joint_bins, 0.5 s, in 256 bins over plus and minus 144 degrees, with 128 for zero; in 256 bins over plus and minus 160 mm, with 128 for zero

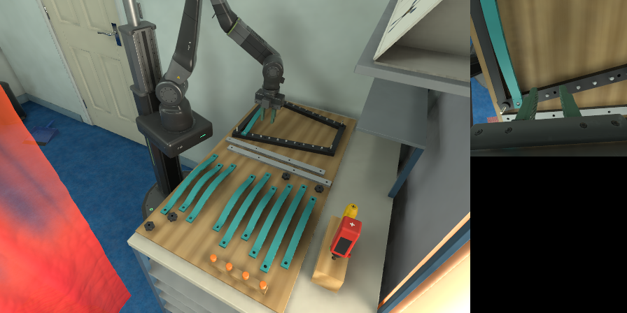R joints -41 29 99 1 52 113, 417 225 100, -1 1 -100, 95 30 0, 34. Torso joints 484. Base. Camera 1010 -538 745, -53 52 -67, 69 72 1

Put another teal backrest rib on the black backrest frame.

141 132 120 128 131 115 81 128 128 128 128
